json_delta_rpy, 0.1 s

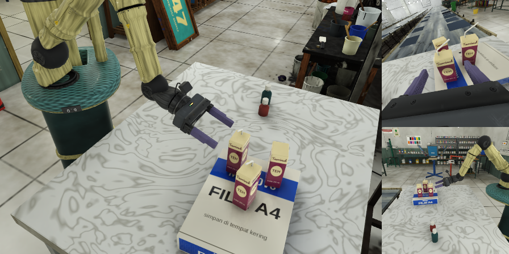R 522 448 171, 68 66 -34, 70 -72 -1, 88. Camera 1076 218 679, -75 20 -63, 26 97 0

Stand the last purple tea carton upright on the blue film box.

{"arm": {"position": {"x": -10.1, "y": -9.8, "z": 16.1}}}
